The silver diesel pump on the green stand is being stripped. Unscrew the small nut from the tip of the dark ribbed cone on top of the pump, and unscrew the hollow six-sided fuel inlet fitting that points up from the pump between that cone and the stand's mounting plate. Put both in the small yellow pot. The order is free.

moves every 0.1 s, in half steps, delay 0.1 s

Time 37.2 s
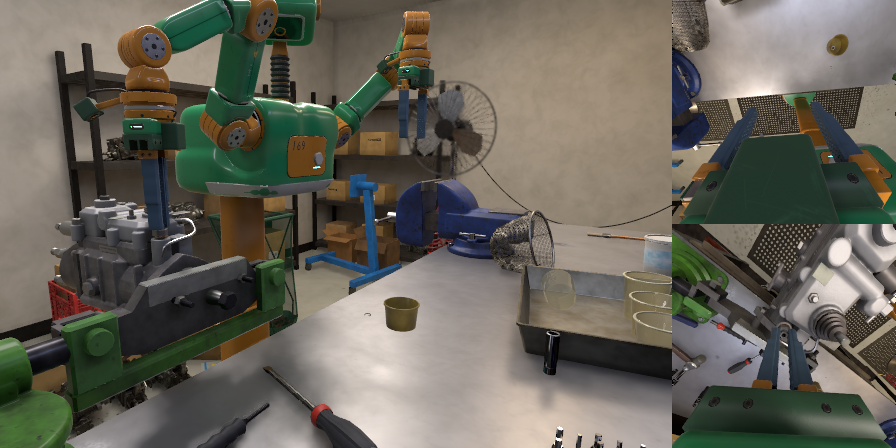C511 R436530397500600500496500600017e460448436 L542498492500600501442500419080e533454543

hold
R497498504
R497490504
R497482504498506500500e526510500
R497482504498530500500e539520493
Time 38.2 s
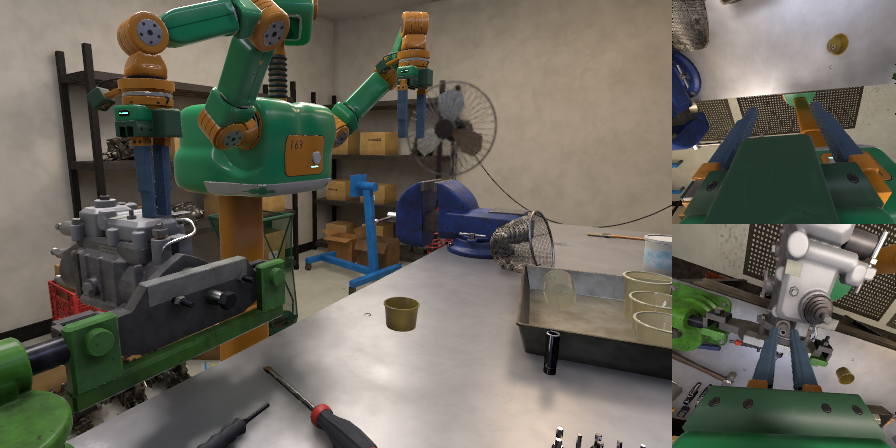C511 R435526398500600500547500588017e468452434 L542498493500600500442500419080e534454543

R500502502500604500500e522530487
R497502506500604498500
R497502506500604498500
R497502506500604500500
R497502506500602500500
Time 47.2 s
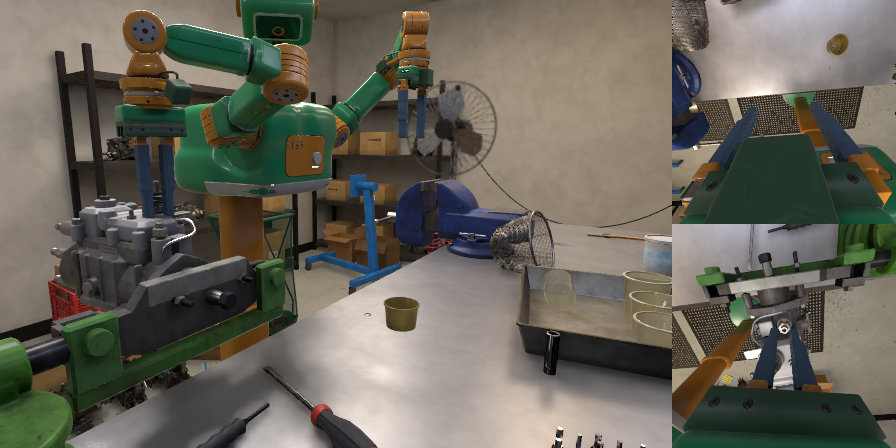C511 R435526397500600500425500433019e477474424 L542498493500600501442500419080e534454543

R497514504500524500500
R497514504500534500500
R497514504498540500497
R499510506498534500500
R499504506500522500482
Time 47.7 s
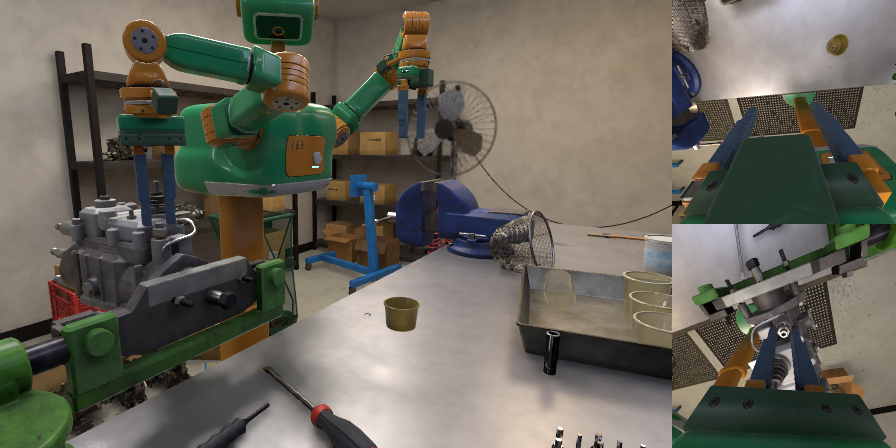C511 R435529397500600500411500454018e477477423 L542498492500600501442500419080e534454543

R499502504500510500500
hold
hold
R499502504500496500500
R499502504500470500500e503490506
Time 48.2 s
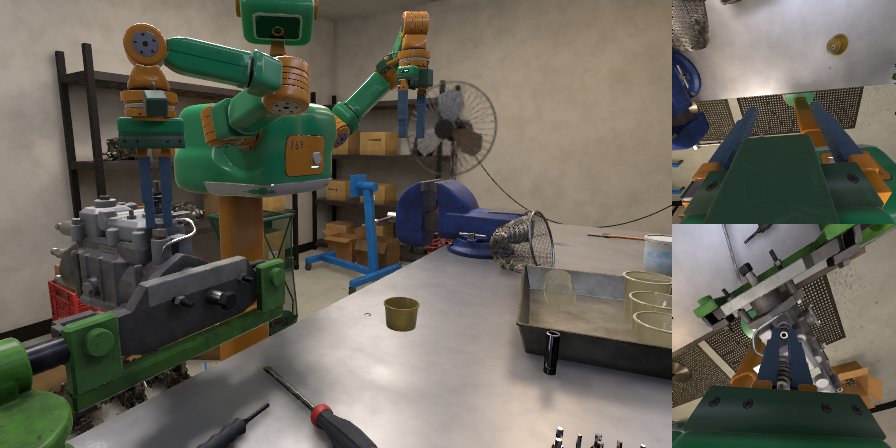C511 R435529397500600500407500463010e478478423 L542498493500600500442500419080e534454543

R497502504500438500500
R497500504500412500500
R497500504500396500500
R497500504500388500500
R497500504500386500500e500476514
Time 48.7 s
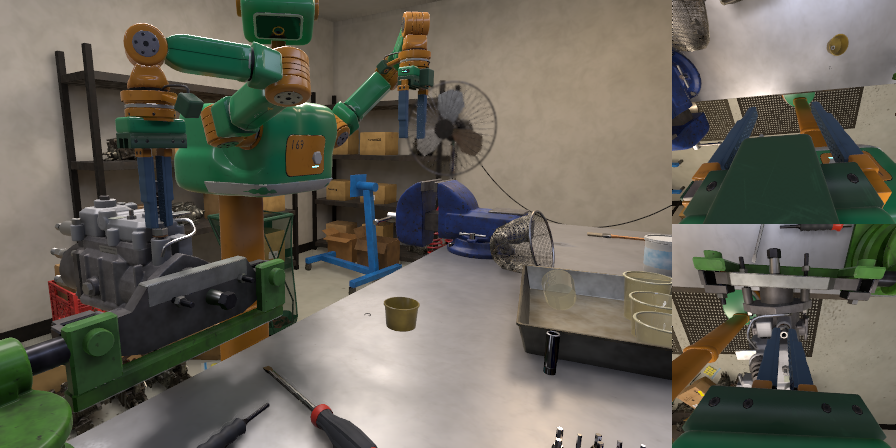C511 R435529397500600500447500415010e477474424 L542498492500600501442500419080e534454543

R497500504500388500500
R497500504500388498500
R497500504500388498500
R497500504500388500500e498476514
R497500504498386500500
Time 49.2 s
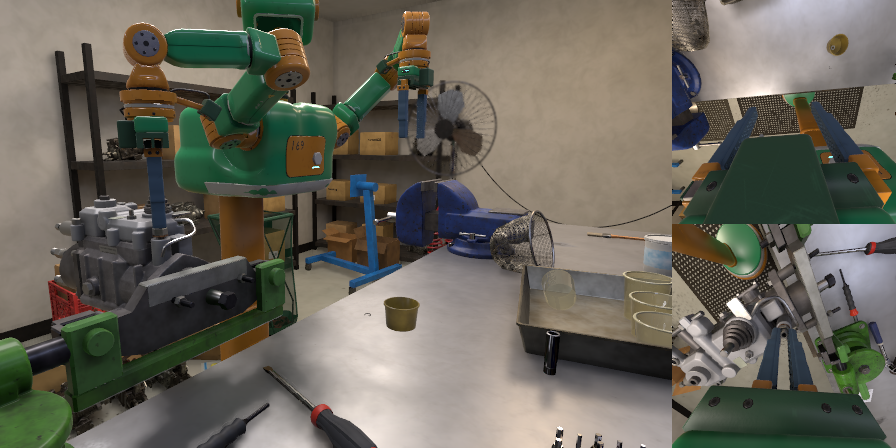C511 R435529397500600500549500413010e476467427 L542498493500600501442500419080e534454543

R497500504498386500500
R497500504500388500500e494476515
R497500504500388500500
R497500506500388500500
R497500506500388500500
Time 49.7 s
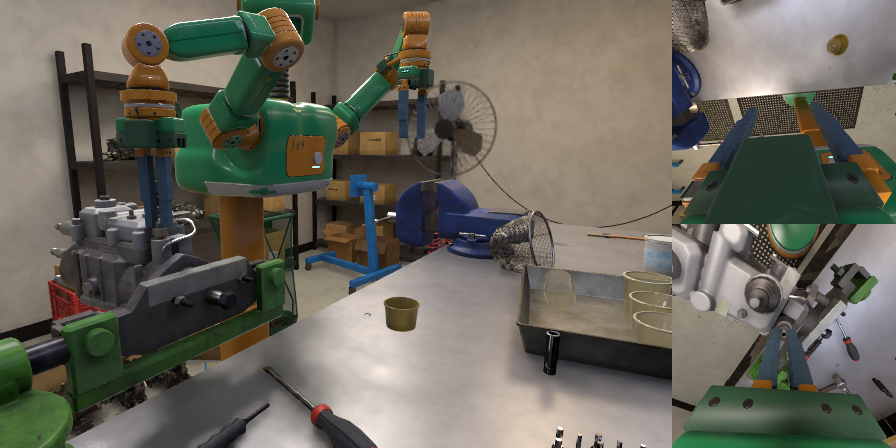C511 R435529397500600500600500502010e472459430 L542498493500600501442500419080e534454543

R495500505500388500500e484474516
R495500505500388500500
R495500505498388500500
R495500505498390500500e478478513
R495500505500404500500
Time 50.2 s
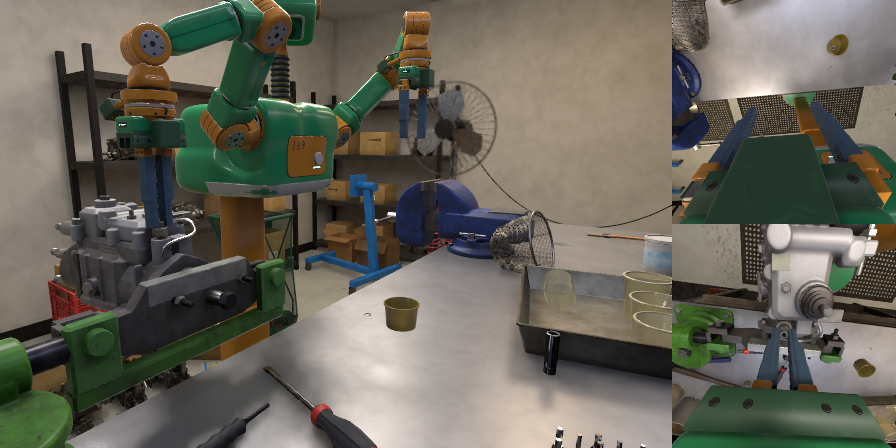C511 R436529397500600500546500589010e465451434 L542498492500600501442500419080e534454543

R495500505500424500500
R495500505500456500500
hold
hold
R495498505
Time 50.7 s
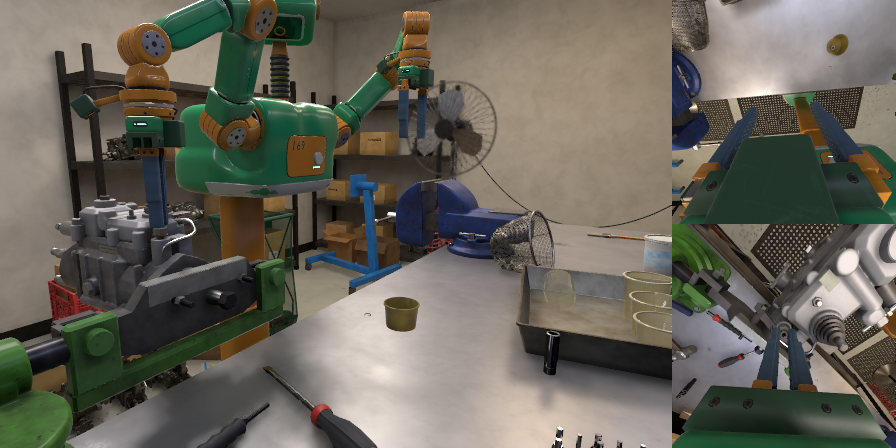C511 R436529397500600500489500599010e460447436 L542498492500600501442501419080e533454543

R495496505
R495494505
R495494505
hold
hold
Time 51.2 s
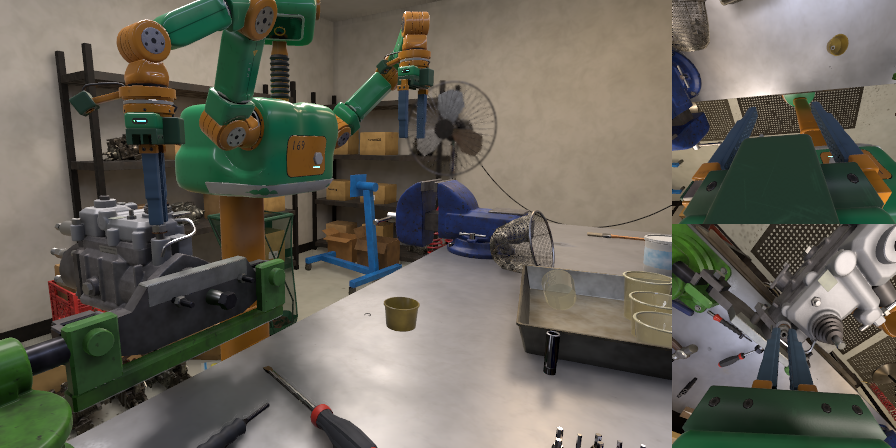C511 R435528397500600500490500599010e460447437 L542498492500600501442501419080e533454543

hold
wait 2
R497496504
R497494504
R497492504
R499488504
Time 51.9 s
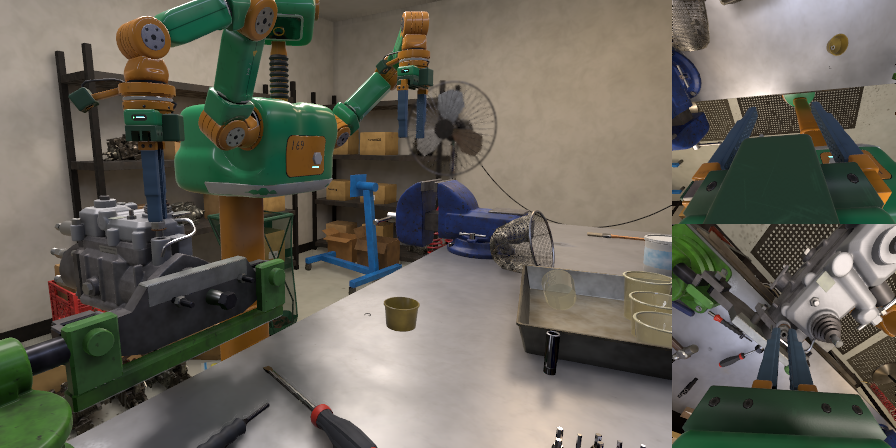C511 R435527397500600500490500599010e461447437 L542498493500600500442501419080e534454543

R503484505500506500500
R509482505502514500500
R521482507504526499500
R533484509506538497500
R548490515512544498500
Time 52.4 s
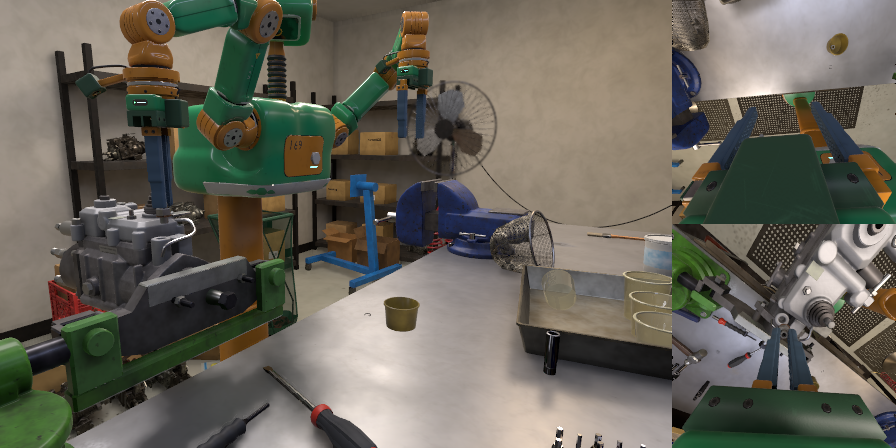C511 R438522398500600502505498600010e464448438 L542498493500600501442501419080e534454542

R564496521517544496500
R581500525521544497500
R595504529525546495500
R603508532529546496500
R605512533531544498500
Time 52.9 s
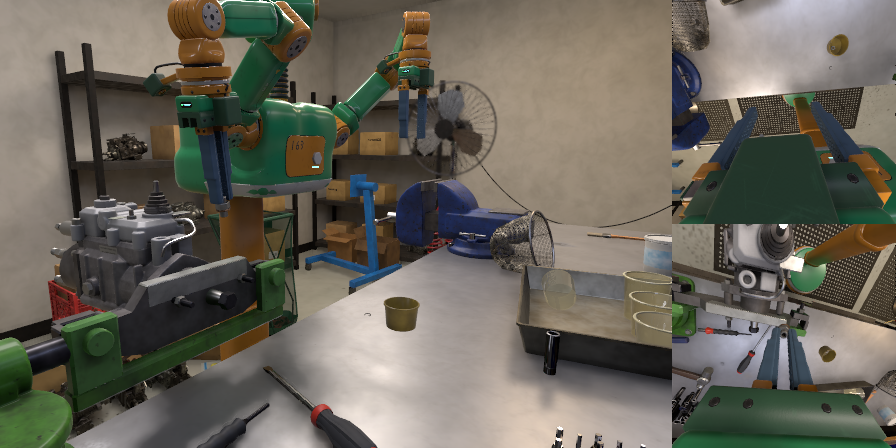C511 R463521404505597522549478584010e477457439 L542498492500600501442501419080e534454543

R606518535530544500500
R604526536528544504500e521532491
R598534538525544506500e516528490
R592542537523544507500e520540489
R588554538521544509500e523548491
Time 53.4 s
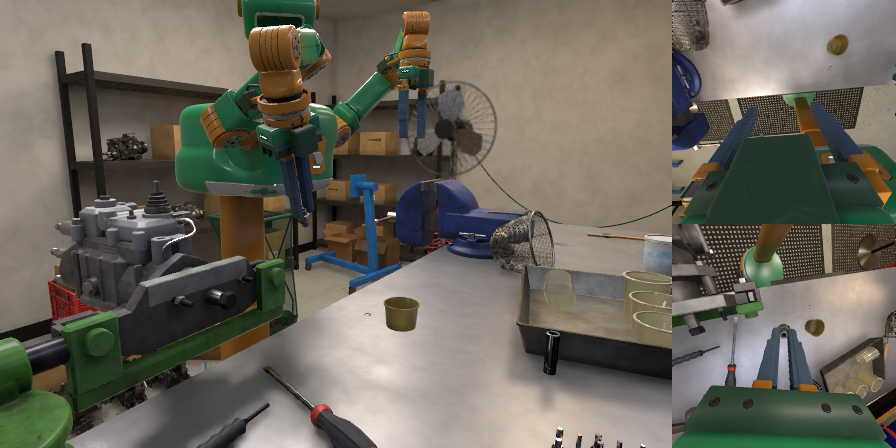C511 R488528411511591541577466554010e482463439 L542498493500600500442501419080e534454543

R583562540519542511500
R579570539516542514500
R575574541514542516500
R571574540514542516500
R565570539514540516500
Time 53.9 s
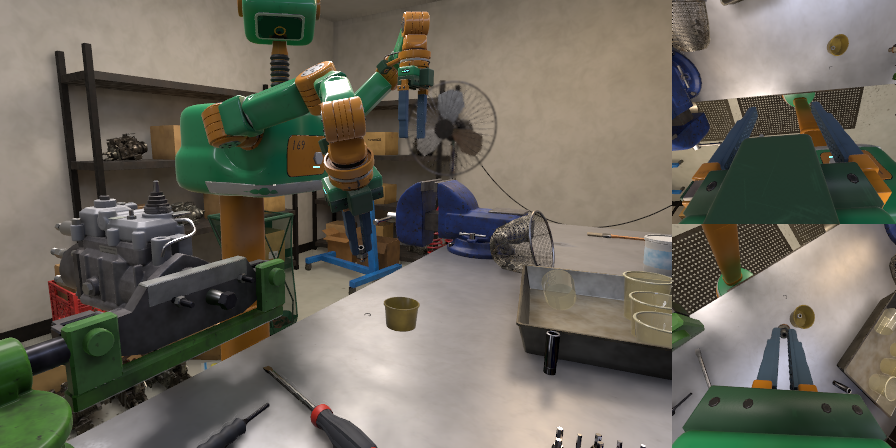C511 R511546421515585550595475515010e490477440 L542498493500600500442500419080e534454543

R556564536512540518500
R544558534512540518500
R532546529509540519500
R521534523507536519500
R510522517506528513500
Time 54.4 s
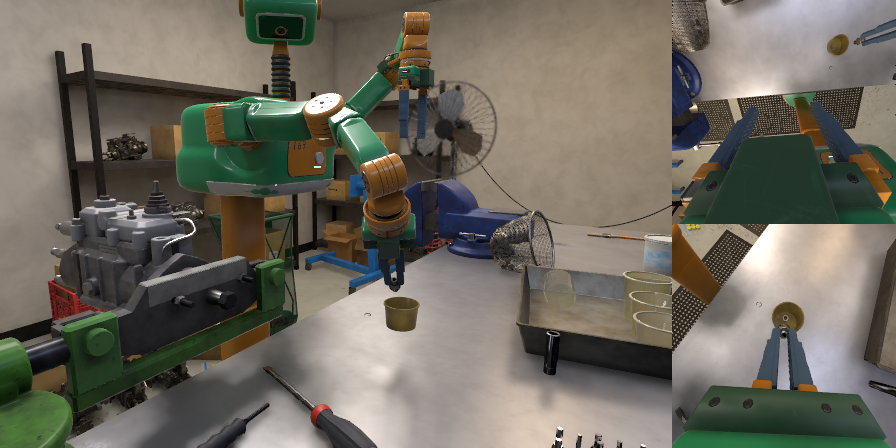C511 R525561429517582554597494478010e492490440 L542498493500600500442500419080e533454544

R500514512503518506500
R495508509501508504500
hold
hold
R493500507
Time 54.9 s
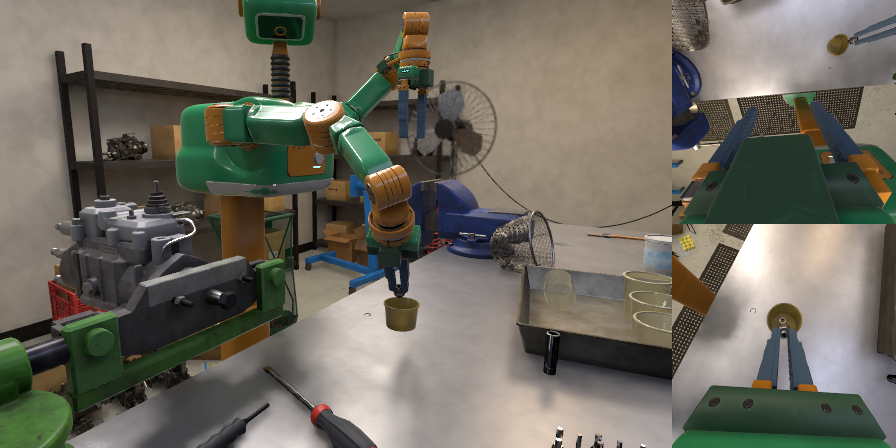C511 R527564430518582555595501468010e492493440 L542498493500600500442500419080e533454544

R493502507
R494508511
R496514518
R497522524
R498530528
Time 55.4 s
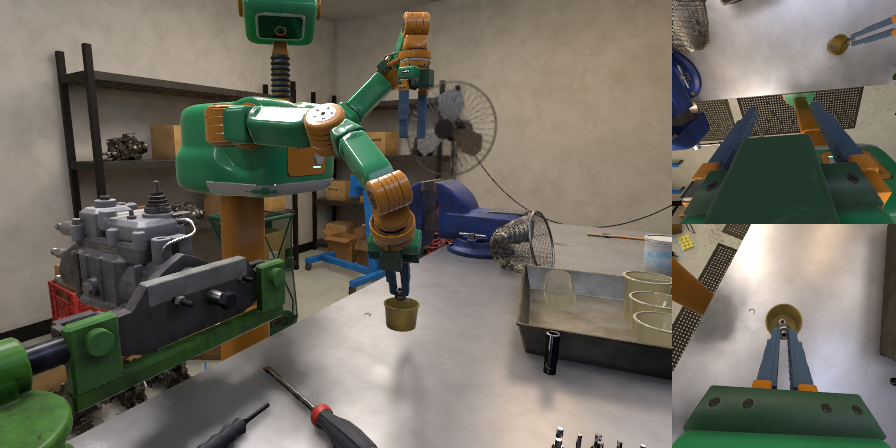C511 R528567432518582555595501468010e492494440 L542498493500600501442500419080e534454543

R500534530
R500534530
R496526526
R496516518
R494508511
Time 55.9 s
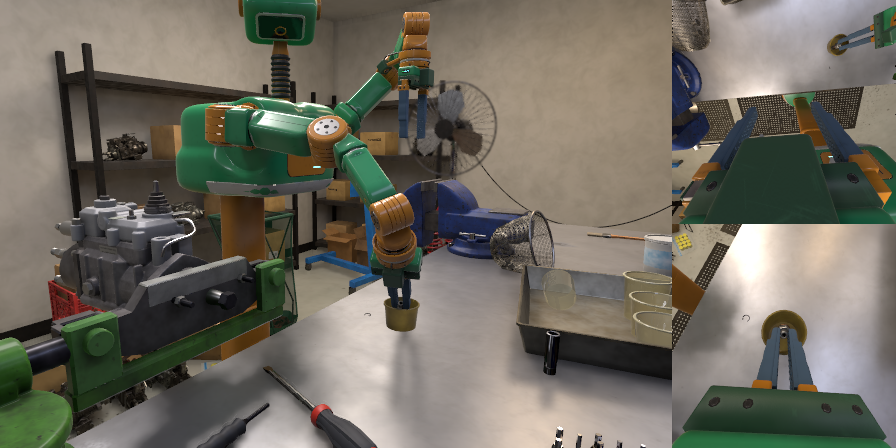C511 R530575438518582555595501468010e493499443 L542498493500600500442500419080e533454544

R491502507500500498510
R491500505500500498505
R491498505
hold
hold
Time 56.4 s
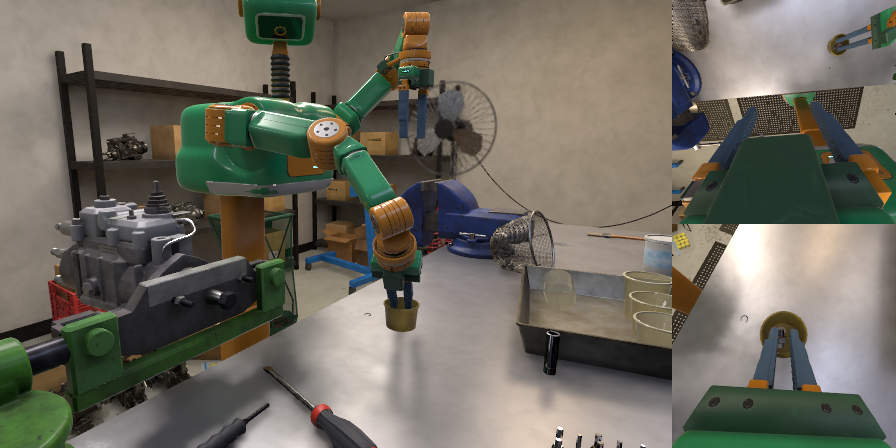C511 R530576438518582555595500468015e493500443 L542498493500600500442500419080e534454543

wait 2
R489496505
R490494503
R490490501
R488484496
R487476490500502500540
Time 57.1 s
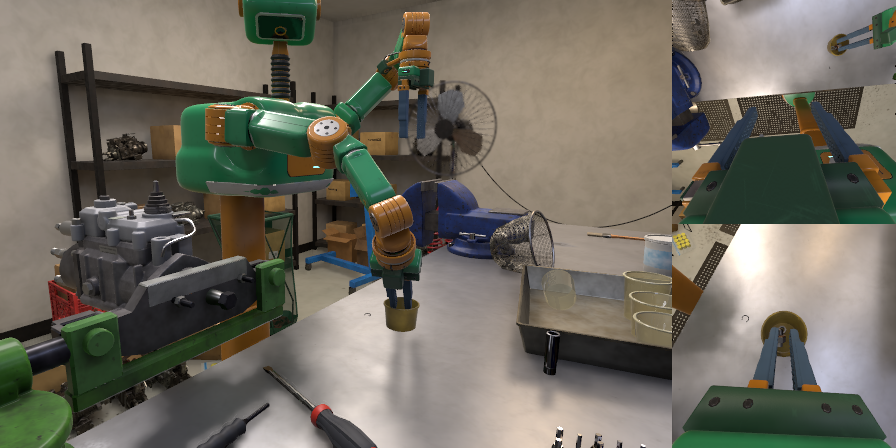C511 R530575438518582555595500468015e493499443 L542498493500600500442500419080e534454543

R484468486500502500540
R482458483500500500540
R480448483500498500537
R478442481e491474475
R478440483e488472470
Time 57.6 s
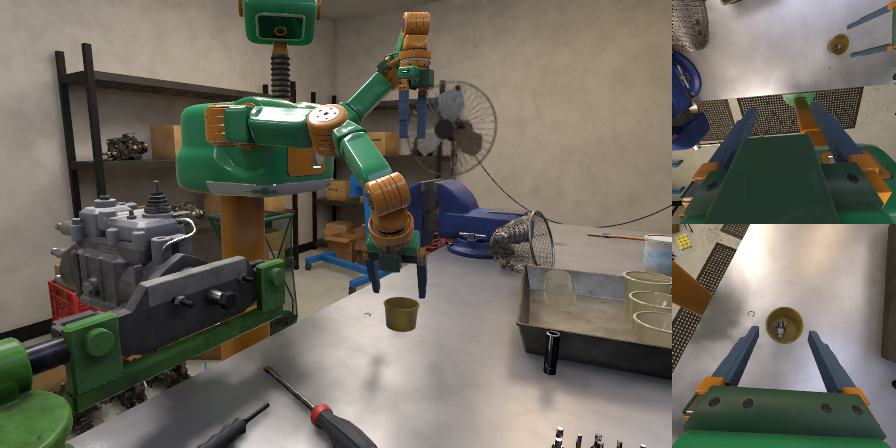C511 R527566432518582554595500467080e493493443 L542498493500600500442500419080e534454543

R478440483
R480446487
R483454494
R484468498
R488480500
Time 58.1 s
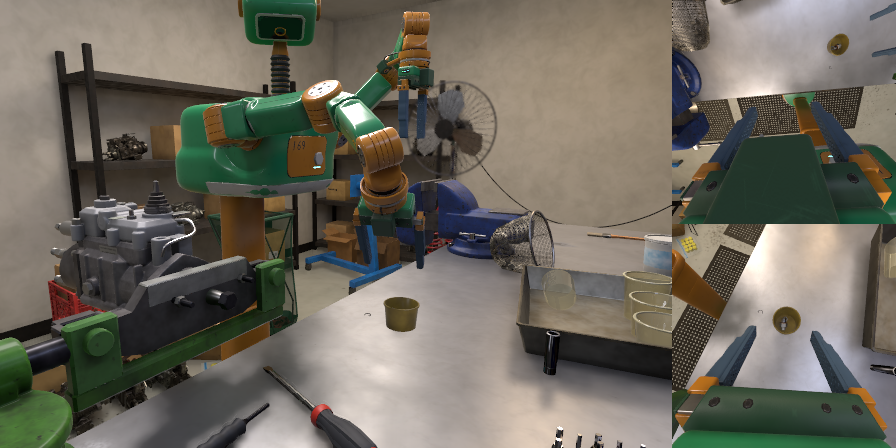C511 R524550427519582554595500468080e492484441 L542498493500600500442500419080e533454543

R492490503
R493496505
hold
hold
hold
hold
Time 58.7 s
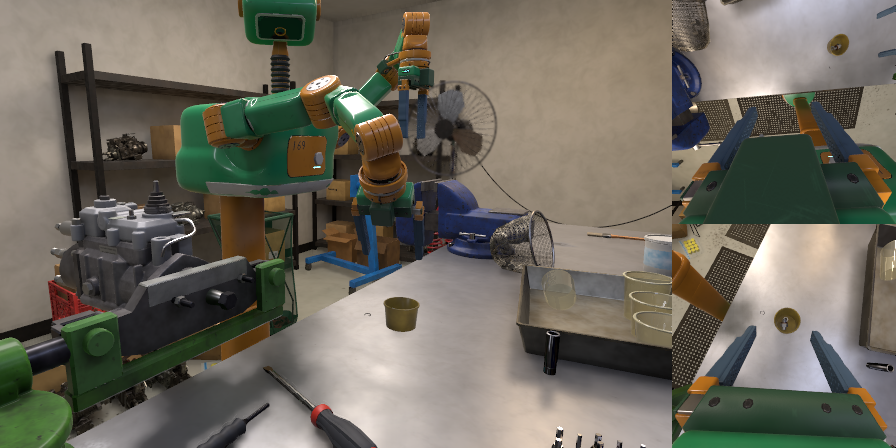C511 R523547426518582555595500468080e491482440 L542498493500600500442500419080e533454543

R491500505
hold
hold
R491502505
hold
hold
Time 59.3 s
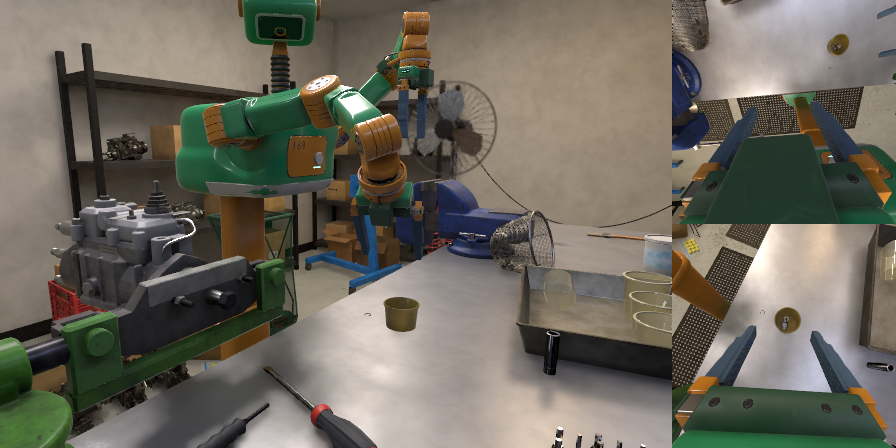C511 R523547426518582555595500468080e491482440 L542498493500600500442500419080e533454543

hold
hold
hold
hold
hold
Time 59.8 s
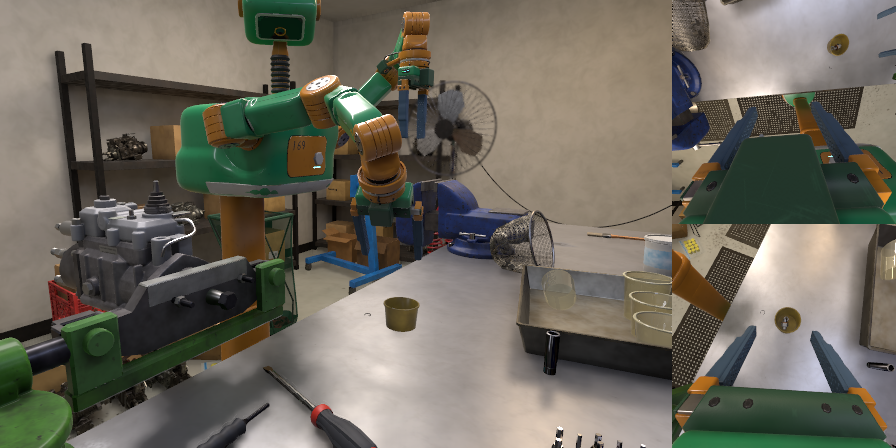C511 R523547426518582555595500468080e491482440 L542498493500600500442500419080e533454543

done
